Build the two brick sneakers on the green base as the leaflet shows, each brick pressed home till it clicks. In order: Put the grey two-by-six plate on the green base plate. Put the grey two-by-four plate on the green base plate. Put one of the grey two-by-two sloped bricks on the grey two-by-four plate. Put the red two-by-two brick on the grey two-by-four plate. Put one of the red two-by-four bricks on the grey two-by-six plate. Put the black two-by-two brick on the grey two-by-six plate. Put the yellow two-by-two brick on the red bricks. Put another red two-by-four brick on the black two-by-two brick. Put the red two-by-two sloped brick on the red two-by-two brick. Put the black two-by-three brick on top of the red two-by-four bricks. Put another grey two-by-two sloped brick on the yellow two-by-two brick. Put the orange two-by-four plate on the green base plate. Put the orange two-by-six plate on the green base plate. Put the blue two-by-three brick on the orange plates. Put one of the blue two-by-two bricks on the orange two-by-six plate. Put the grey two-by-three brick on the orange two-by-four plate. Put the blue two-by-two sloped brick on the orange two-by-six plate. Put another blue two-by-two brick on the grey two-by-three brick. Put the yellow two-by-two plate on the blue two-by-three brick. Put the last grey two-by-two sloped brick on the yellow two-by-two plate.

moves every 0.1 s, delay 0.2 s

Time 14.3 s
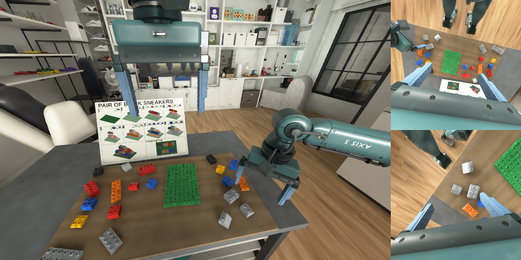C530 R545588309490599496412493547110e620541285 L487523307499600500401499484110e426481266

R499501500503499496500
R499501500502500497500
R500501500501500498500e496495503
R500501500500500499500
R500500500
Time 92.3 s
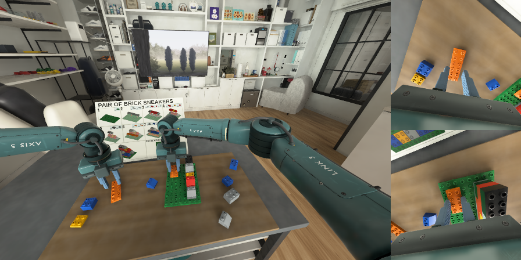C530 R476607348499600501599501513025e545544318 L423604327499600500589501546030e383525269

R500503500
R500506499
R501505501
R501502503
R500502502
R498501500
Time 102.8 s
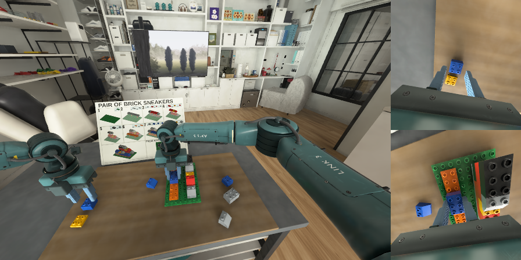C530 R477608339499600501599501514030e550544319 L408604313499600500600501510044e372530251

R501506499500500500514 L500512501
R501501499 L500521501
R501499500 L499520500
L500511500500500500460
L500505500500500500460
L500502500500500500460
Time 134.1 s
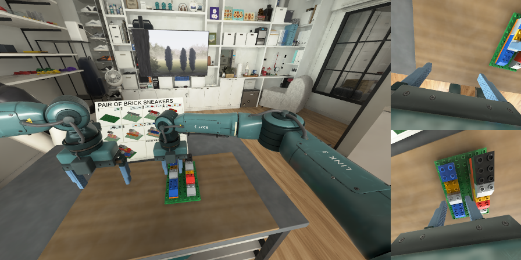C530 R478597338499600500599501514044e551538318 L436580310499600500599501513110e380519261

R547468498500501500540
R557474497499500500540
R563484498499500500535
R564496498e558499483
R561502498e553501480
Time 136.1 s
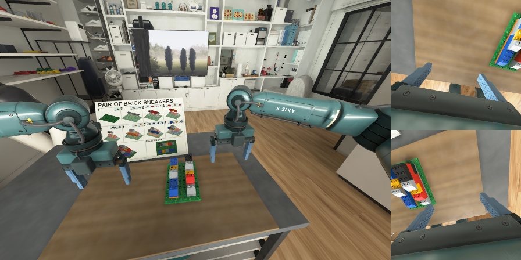C530 R529580336499600500599501514110e598532305 L436580310499600500599501513110e380519261

done
